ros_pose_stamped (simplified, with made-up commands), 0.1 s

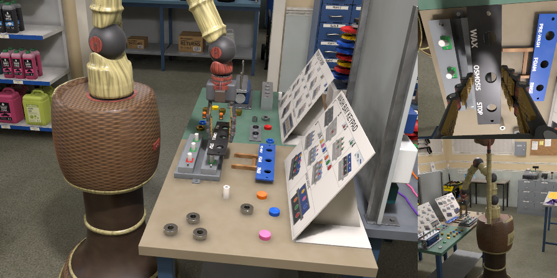R 467 -97 924, 2 1 -100, 99 12 2, 55. Base. Camera 736 -1305 1498, -22 87 -43, 97 26 2
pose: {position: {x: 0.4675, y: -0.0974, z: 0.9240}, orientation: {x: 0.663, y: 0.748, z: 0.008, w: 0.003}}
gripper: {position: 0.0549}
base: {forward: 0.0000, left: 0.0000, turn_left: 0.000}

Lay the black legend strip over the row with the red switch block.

pose: {position: {x: 0.4163, y: -0.1061, z: 0.9256}, orientation: {x: 0.657, y: 0.754, z: 0.004, w: 0.001}}
gripper: {position: 0.0455}
